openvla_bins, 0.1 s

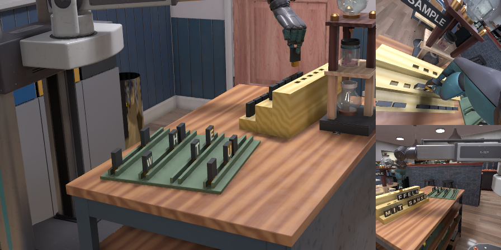R 345 -248 2030, 2 93 36, 55 29 -78, 0, tips 16 40 122, 16 63 122, 7 33 70, -8 29 64, -17 31 56. Camera 664, -5 -94 -33

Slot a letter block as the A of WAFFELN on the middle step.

137 132 139 126 110 122 1 128 128 128 128 128 128 128 128 128 128 128 128 128 128 128
